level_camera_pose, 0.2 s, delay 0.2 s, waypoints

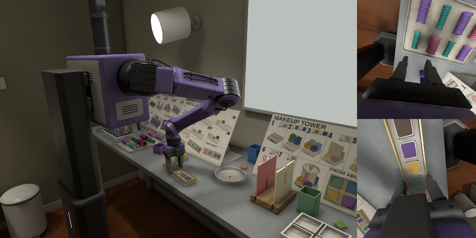R -38 544 1035, 0 100 0, -85 0 -53, 55. L -272 438 1329, 0 100 0, 72 0 69, 44. Base. Camera 570, -1 28 96, 100 4 0
R490636509500600500415500447055 L432610582500600500572500569044 B500500500

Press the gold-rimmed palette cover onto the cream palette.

R490637509500600500416500446046 L432610582500600500573500568044
